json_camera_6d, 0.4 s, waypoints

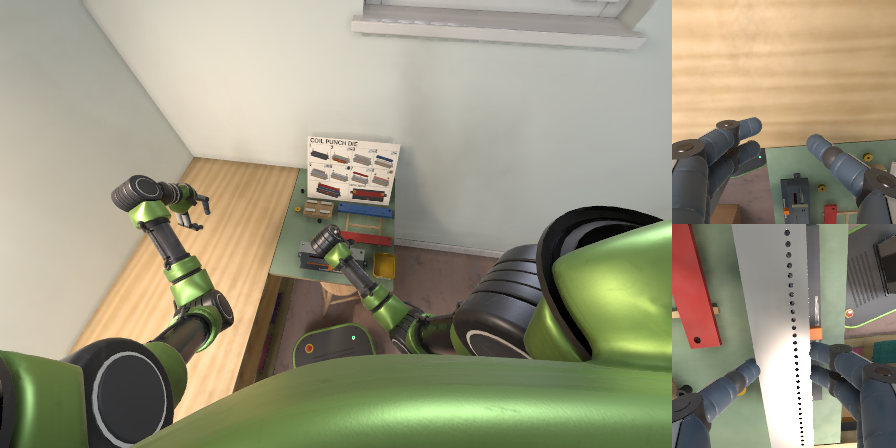R -17 107 910, 1 50 86, -15 85 -50, 40, tips 0 -29 145, 12 28 146, -12 28 146. L -465 -20 777, 0 50 87, 31 -82 47, 40, tips 0 29 145, 12 -28 147, -12 -29 146. Base. Head -12 60. Camera 951, 0 -50 -87
{"right": {"position": [-0.017, 0.107, 0.910], "rotation": [0.989, 0.126, -0.080, -0.149, 0.854, -0.498], "gripper": 0.040, "thumb": [0.000, -0.029, 0.145], "index": [0.012, 0.028, 0.146], "middle": [-0.012, 0.028, 0.146]}, "left": {"position": [-0.465, -0.020, 0.777], "rotation": [-0.951, -0.268, 0.151, 0.308, -0.825, 0.475], "gripper": 0.040, "thumb": [0.000, 0.029, 0.145], "index": [0.012, -0.028, 0.147], "middle": [-0.012, -0.029, 0.146]}, "base": [0.000, 0.000, 0.000], "head": [-0.211, 1.048]}

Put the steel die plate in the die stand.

{"right": {"position": [-0.017, 0.109, 0.912], "rotation": [0.989, 0.127, -0.079, -0.149, 0.855, -0.496], "gripper": 0.025, "thumb": [0.000, 0.001, 0.133], "index": [0.012, 0.003, 0.138], "middle": [-0.012, 0.003, 0.138]}, "left": {"position": [-0.466, -0.019, 0.777], "rotation": [-0.951, -0.268, 0.151, 0.308, -0.825, 0.474], "gripper": 0.040, "thumb": [0.000, 0.029, 0.145], "index": [0.012, -0.028, 0.147], "middle": [-0.012, -0.028, 0.146]}, "base": [0.000, 0.000, 0.000], "head": [-0.210, 1.048]}
